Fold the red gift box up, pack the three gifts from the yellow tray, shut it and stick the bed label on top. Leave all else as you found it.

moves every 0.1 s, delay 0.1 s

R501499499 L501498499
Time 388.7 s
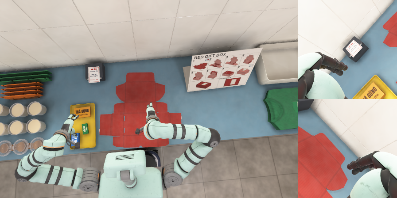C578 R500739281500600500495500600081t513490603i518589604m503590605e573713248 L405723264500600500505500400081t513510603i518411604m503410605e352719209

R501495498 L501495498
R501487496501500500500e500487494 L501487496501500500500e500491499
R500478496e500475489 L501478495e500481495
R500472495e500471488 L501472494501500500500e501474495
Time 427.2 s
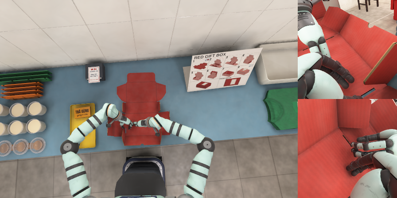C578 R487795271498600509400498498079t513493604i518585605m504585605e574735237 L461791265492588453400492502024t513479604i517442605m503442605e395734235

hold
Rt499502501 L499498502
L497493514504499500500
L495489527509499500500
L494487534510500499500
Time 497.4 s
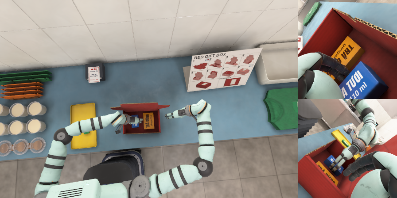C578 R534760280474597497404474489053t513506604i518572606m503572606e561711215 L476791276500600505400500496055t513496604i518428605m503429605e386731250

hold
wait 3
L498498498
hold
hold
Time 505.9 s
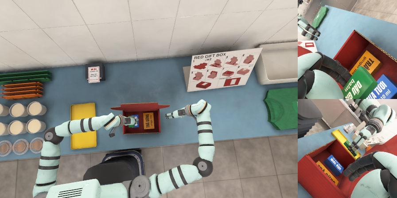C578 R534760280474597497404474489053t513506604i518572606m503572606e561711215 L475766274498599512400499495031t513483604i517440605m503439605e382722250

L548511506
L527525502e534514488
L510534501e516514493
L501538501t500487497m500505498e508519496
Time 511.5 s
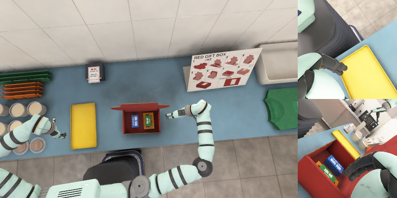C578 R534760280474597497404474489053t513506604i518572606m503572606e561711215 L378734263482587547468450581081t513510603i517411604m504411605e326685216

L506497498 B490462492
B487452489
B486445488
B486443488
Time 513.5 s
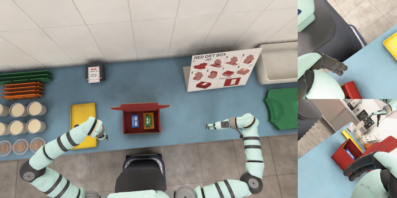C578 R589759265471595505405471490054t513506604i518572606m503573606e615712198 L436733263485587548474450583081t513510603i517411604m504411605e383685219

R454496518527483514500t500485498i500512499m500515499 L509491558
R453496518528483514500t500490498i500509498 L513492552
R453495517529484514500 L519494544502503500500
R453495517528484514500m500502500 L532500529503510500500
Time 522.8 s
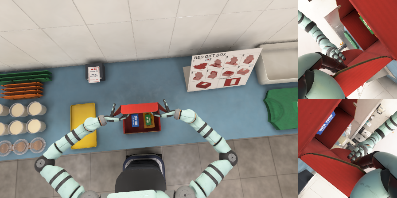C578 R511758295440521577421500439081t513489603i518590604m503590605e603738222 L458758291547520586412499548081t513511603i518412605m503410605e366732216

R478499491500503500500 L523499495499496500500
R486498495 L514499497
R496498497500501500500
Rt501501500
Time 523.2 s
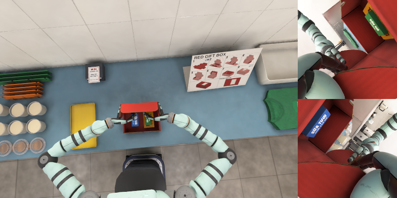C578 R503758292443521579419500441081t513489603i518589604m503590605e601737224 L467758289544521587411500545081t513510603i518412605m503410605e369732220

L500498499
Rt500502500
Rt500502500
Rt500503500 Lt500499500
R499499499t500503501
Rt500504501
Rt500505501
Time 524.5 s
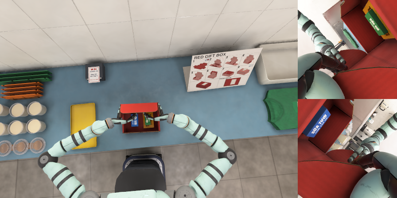C578 R503758292443521580419500442081t513492603i518589604m503590605e601737224 L467758289544521587411500545081t513510603i518412605m503410605e369732220

Rt500503500
Rt500502500
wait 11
Lt499498500
R509497495500496500500 L492497494500505500500
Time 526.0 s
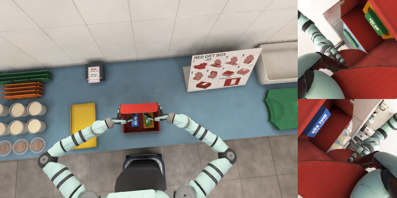C578 R503758291443521580419500442081t513493603i518589604m503590605e601737224 L467758289544521587410500545081t513508602i518412605m503410605e369732220

R532494484500484500500 L469494483501519500500e484493480
R546491478493480501500 L454491477494525497500e481485475
R540490485476488505500t500499500 L458491482477515492500t500502501
R530493496461496506500t500496500 L467493492462505490500t500504501
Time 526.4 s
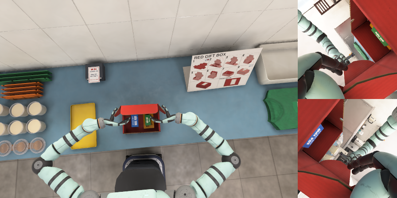C578 R514756286430524567430497428081t513494603i518589604m503590605e606735217 L456756283562523575422503563081t513506602i518412605m503410605e363728213

R527495502455499506500 L472495499456501489500
R525495504454501506500 L474495502455500489500
R520494506454501506500t500499500 L479494504455500489500
R514493508454500506500 L485493506455500489500
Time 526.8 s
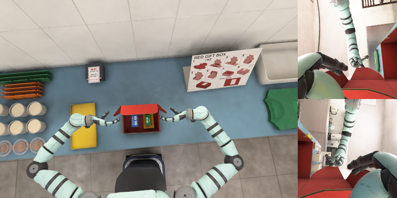C578 R526755285424552540435447445081t513490603i518589604m503590605e607731218 L443755280571551548429552548081t512510603i518412605m503410605e362723211

R506492510454500505500 L492492509455500490500
R499491512455501504500e483498522 L498491512456499490500
R494490514455501504500 L504491515456499491500
R489491514455501504500 L509491516456499491500e520499524
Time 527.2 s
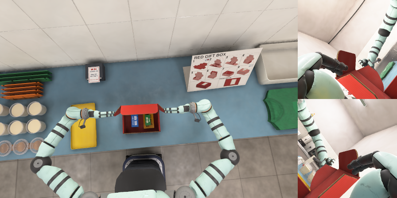C578 R530752288420560499440420495081t513490603i518589604m503590605e601730225 L440753283580559508440580500081t512510603i518412605m503410605e367724217

R483493514455501504500 L515493516455499491500
R478496513456502502500 L521496515455498493500
R471500512456503501500 L528499515455497494500
R471502509463503500500 L527501512463497495500
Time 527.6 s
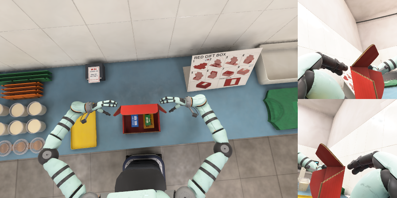C578 R523749294417542463444433549081t513490603i518589604m503590605e593731233 L446750290587542472450567445081t512510603i518412605m503410605e375723226

R483501503480502500500 L515501505481498498500
R495499499 L505499500495499500500
L501498498
hold
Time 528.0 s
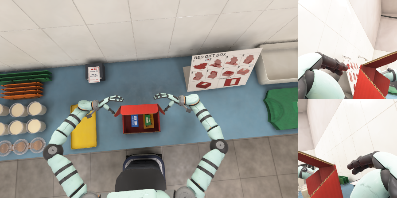C578 R515750296416526453446454571081t513489603i518589604m503590605e589731236 L453750293589526462454546424081t512511603i518412605m503410605e379723230

Lt501500500
hold
Rt500501500 L502498498
hold
L501498498
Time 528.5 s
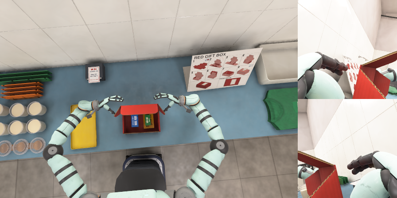C578 R515750296416527453446454571081t513489603i518589604m503590605e590731236 L454750293589526462454546424081t513511603i518412605m503410605e379723230

Rt500501500
Rt501502500
Rt501502500
Rt501503500
Rt501503501
Rt501503501 Lt501499500
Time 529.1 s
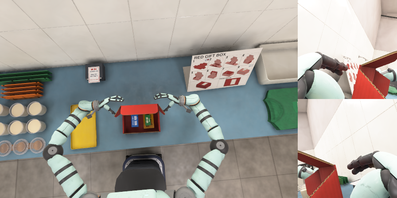C578 R515750296416527453446454571081t513492603i518589604m503590605e590731236 L454750293589526462454546424081t513511603i518412605m503410605e379723230

hold
Rt501502500
Rt501501500
Lt500499500
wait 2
Lt500499500
Lt500498500
hold
Lt501498500
Lt501498500
Lt501497500
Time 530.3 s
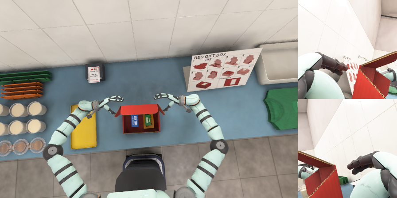C578 R515750296416527453446454571081t513493603i518589604m503590605e590731236 L454750293589526462454546424081t513508603i518412605m503410605e379723230

hold
Lt501499500
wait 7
R490498490 L511498491
R480499482 L521498484501500500500
R478498483505500500500 L523498485505500500500
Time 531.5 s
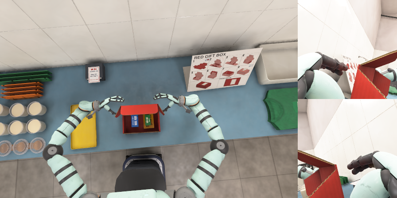C578 R513750295416527453446454571081t513493603i518589604m503590605e590731235 L456750292589526462454546424081t514506603i518412605m503410605e379723230

R480498487510500500500 L521498489510500500500t500500501
R488501486517500501500t500501500 L514501488517500501500
R496504484522500502500 L506505484522499501500t499499500
R500508482522500502500 L502508482522499501500
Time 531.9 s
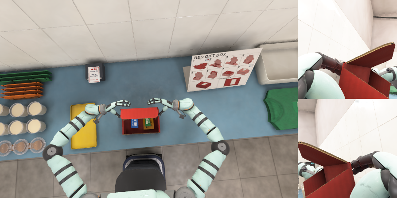C578 R505750289416533458446443563081t514493603i518589604m503590605e592732234 L464750286588533467453557432081t514507603i518412605m503410605e378724229

R500511481521499501500 L501510482521500501500
R501513481522499501500 L501512482522501501500e495511495
R501514482524500502500t498501500 L501514481524501501500e495512495
R502514482525500502500e506512492 L500515481525500502500
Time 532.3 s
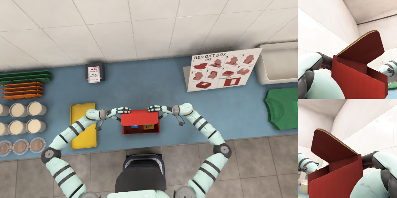C578 R506756281415544471447425540081t515493603i518589604m503590605e596737230 L465756279588543481453576455081t514506603i518410604m503410605e374729226

R503514482524499499500 L499515481524501504500
R506510483518496487500 L496511482516504515500t498499500
R509507484512494474500t498501500 L493508483508505527500
R509504486510495470500 L493505485507505531500i500502501
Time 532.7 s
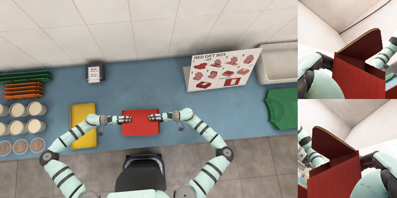C578 R507763274419557486441420511081t513494603i518589604m503590605e600737226 L464763272582557495443580483081t513506603i518409604m503410605e370729222

R507503488511497472500t499498501 L494503487508504529500t500502501
R504500493507498483500t500496500 L496501493505501518500t501504501i500503501
R502498498502499494500t501496500
Lt501503499i501504501
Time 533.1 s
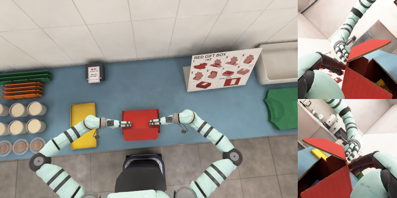C578 R511765270446584493416446498081t512492603i518590604m503590605e601722225 L461766267554584499416554492081t512508604i517409603m503410605e371713220

hold
Lt500501500i501504502
Ri500499500 Li500505502
Ri500498500
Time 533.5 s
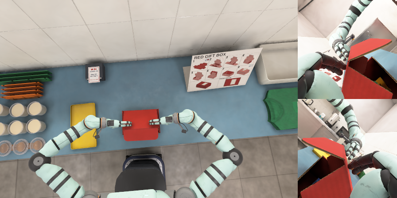C578 R511765270447585492415447498081t513490603i518590604m503590605e601721225 L460766267554584499416553492081t513511603i518409603m503410605e371713220

hold
Ri500497501
Ri500496501 Li501505502
Ri500494502
Ri500493502
Ri500493502
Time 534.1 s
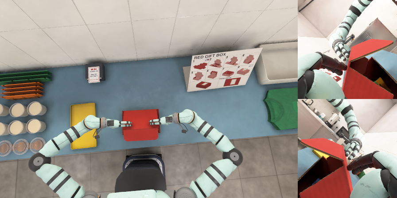C578 R511765270447585492415447498081t513490603i518585605m503590605e601721225 L460766267554584499416553492081t513510603i518412604m503410605e371713220

Ri500494502 Li500503501
Ri500494501
hold
Li500501500
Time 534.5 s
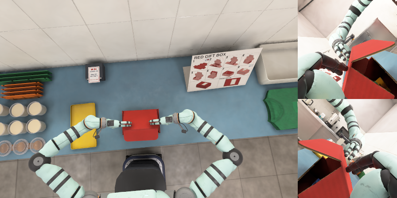C578 R511765270447585492415447498081t513490603i517581606m503590605e601721225 L460766267554584499416553492081t513510603i518413605m503410605e371713220

Ri500496501
Li500499500
hold
Li500497499
Li500497499
hold
Ri500498500
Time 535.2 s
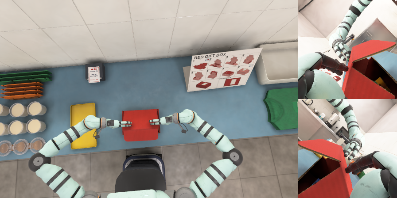C578 R511765270447585492415447498081t513490603i517580606m503590605e601722225 L460766267554584499416553492081t513510603i518413605m503410605e371713220

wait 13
Ri501497501
hold
hold
hold
Ri500498500
hold
Ri500499500
hold
hold
hold
hold
hold
hold
hold
Ri500499500
hold
hold
hold
hold
Ri500498500
hold
hold
Ri500497501
hold
hold
hold
hold
hold
hold
hold
Ri500498500
hold
hold
hold
hold
hold
hold
hold
hold
hold
R498502509500500502500i500497501 L501482494503500515500
